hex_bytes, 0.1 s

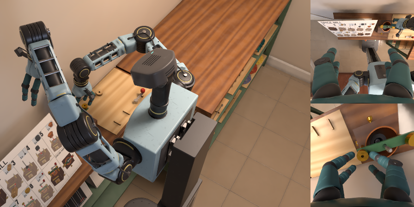R -199 1406 1186, 0 100 0, -76 0 -65, 31, tips 18 -24 131, 19 24 131, -19 23 131, -19 -23 131. L -274 989 891, 0 100 0, 51 0 86, 112, tips 19 66 131, 19 -66 131, -19 -66 131, -19 66 131. Base. Camera 1572, 7 76 65, 100 -9 0

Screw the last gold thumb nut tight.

8058328058017F9557D478008398008007E28018007DF80080081F800800800800800800800000800800800800800800800800800800800800800800800
